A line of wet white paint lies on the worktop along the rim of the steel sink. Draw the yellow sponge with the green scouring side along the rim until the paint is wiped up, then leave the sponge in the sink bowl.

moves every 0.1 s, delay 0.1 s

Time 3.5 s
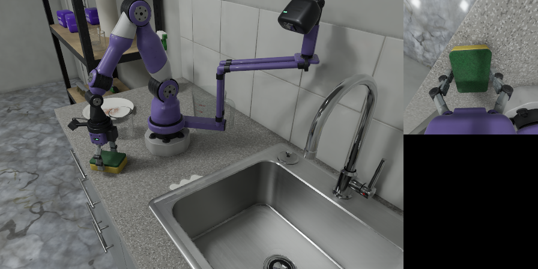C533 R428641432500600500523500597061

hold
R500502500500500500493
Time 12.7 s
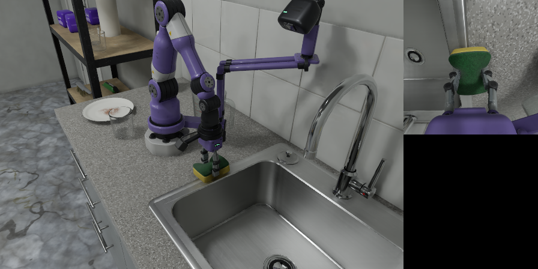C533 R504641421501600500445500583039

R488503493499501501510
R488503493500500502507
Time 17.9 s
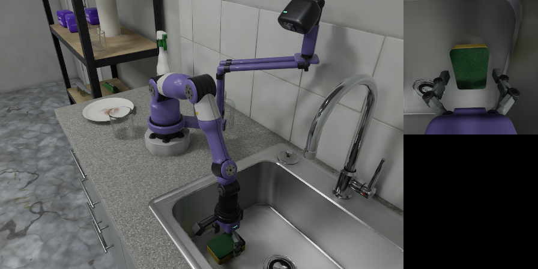C533 R515681387500600500445500584082

R500468500
R500456499
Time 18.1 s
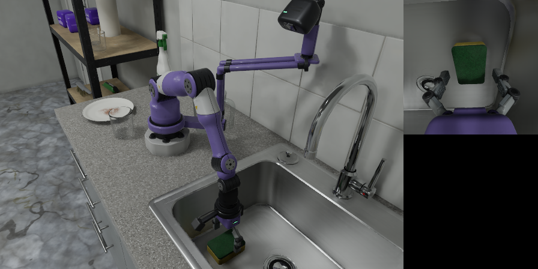C533 R515676387500600500445500584082

R500449500
R500447500
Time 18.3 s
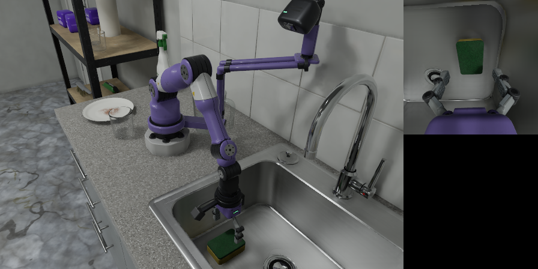C533 R515665387500600499445501584082

R500447500
R500448500
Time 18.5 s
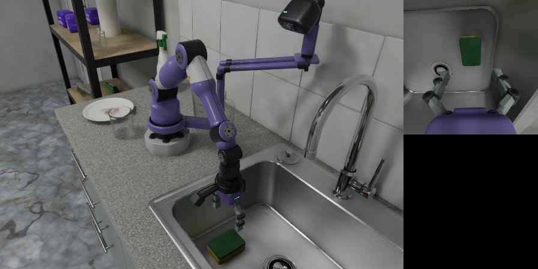C533 R515653387501600499445501584082

R500452500
R500459500
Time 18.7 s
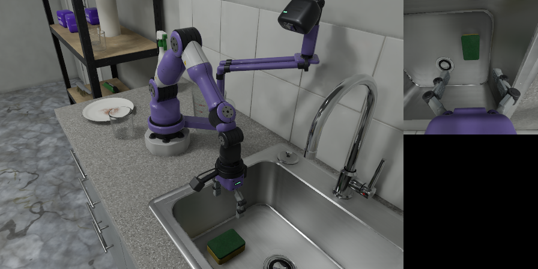C533 R515642387501600499445501584082

R500473500
R500486499
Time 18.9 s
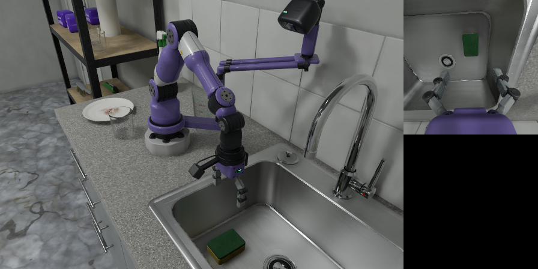C533 R515633387501600499445501584082

R500495499
hold
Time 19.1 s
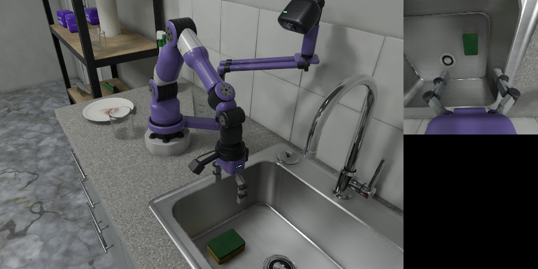C533 R515631387500600500445500584082

hold
hold
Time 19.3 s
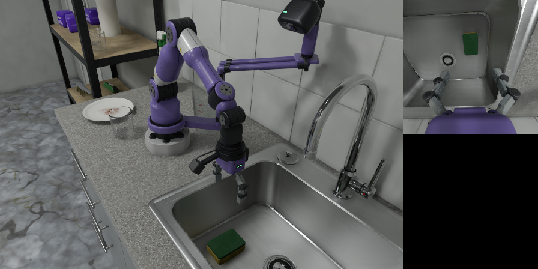C533 R515631387500600500445500584082

hold
hold
